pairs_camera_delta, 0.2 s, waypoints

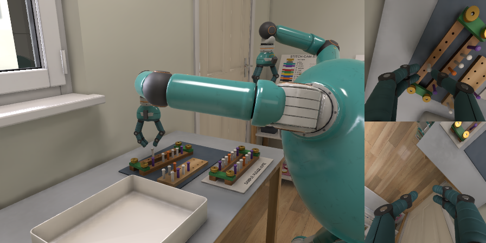R 367 -157 1264, 3 96 27, -97 9 -22, 29, tips 0 -24 145, 12 23 147, -12 23 147. L -122 79 1082, 1 96 26, 98 3 -18, 22, tips 0 20 145, 12 -19 146, -12 -19 146. Base. Camera 445, -2 -96 -27

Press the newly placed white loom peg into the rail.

R: position x=+0 y=+0 z=+0 grip=+1 thumb thumb_x=+0 thumb_y=+1 thumb_z=+0 index index_x=+0 index_y=+0 index_z=+0 middle middle_x=+0 middle_y=+0 middle_z=+0 | L: position x=-11 y=+5 z=+2 rotation rx=-0.1 ry=-0.1 rz=+0.1 grip=+1 thumb thumb_x=+0 thumb_y=+0 thumb_z=+0 index index_x=+0 index_y=+0 index_z=+0 middle middle_x=+0 middle_y=+0 middle_z=+0
